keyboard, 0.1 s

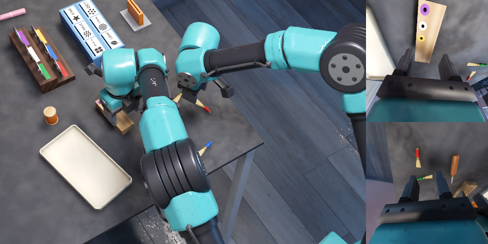R 77 1276 891, -1 100 0, -53 -1 -85, 40. L -111 1313 848, 0 100 0, 77 0 64, 60. Camera 1367, 3 85 53, 100 -4 0

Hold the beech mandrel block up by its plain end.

L> a2 f7
